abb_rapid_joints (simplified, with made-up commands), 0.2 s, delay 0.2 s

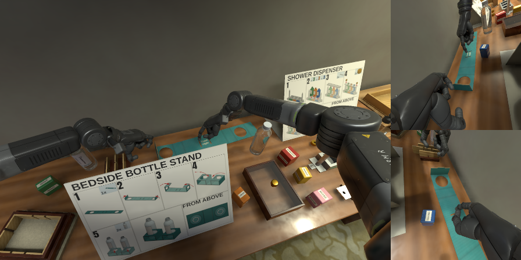R joints 74 23 -98 61 105 -52 -27, 524 -91 61, -27 -9 -96, 48 85 -22, 0, tips 33 78 94, 29 110 121, 5 40 64, -10 38 59, -22 38 54. L joints 60 57 -85 101 73 -37 9, 448 193 87, -11 -12 -99, -79 61 1, 29, tips 16 -16 107, 16 -77 108, 6 -44 74, -10 -40 66, -21 -39 59. Torso joints 383. Base. Camera 71 -1 671, 64 -2 -77, -2 -100 0
T_ROB_R: MoveAbsJ [73.6,23.3,-97.8,60.5,105.1,-51.8,-26.9], v10, fine, tool0;
T_ROB_R: g_MoveTo 0.0;
T_ROB_R: Set_thumb [33.2,78.0,94.1];
T_ROB_R: Set_index [28.8,109.7,121.4];
T_ROB_R: Set_middle [5.3,40.1,64.2];
T_ROB_R: Set_ring [-9.7,38.0,58.6];
T_ROB_R: Set_little [-22.3,37.9,54.2];
T_ROB_L: MoveAbsJ [60.3,57.0,-84.5,101.3,73.4,-37.2,9.4], v10, fine, tool0;
T_ROB_L: g_MoveTo 29.1;
T_ROB_L: Set_thumb [16.0,-16.4,107.1];
T_ROB_L: Set_index [15.9,-77.4,107.7];
T_ROB_L: Set_middle [6.1,-43.8,74.1];
T_ROB_L: Set_ring [-9.6,-39.8,66.2];
T_ROB_L: Set_little [-21.4,-39.2,59.5];
Set_torso [382.8];
Set_base [0.0,0.0,0.0];

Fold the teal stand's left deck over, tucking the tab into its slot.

T_ROB_R: MoveAbsJ [71.5,25.7,-93.9,52.8,108.2,-56.1,-38.0], v200, fine, tool0;
T_ROB_R: Set_thumb [33.1,78.8,94.1];
T_ROB_R: Set_index [28.4,109.6,121.4];
T_ROB_R: Set_middle [5.3,40.4,64.9];
T_ROB_R: Set_ring [-9.7,37.6,58.3];
T_ROB_R: Set_little [-22.2,38.0,54.1];
T_ROB_L: MoveAbsJ [58.4,60.7,-84.4,102.4,76.6,-36.4,23.6], v80, fine, tool0;
T_ROB_L: Set_thumb [15.9,-16.6,107.1];
T_ROB_L: Set_index [15.7,-77.9,107.5];
T_ROB_L: Set_middle [6.1,-43.8,74.2];
T_ROB_L: Set_ring [-9.7,-39.9,65.9];
T_ROB_L: Set_little [-21.0,-39.3,59.1];
Set_base [0.0,-0.1,0.0];
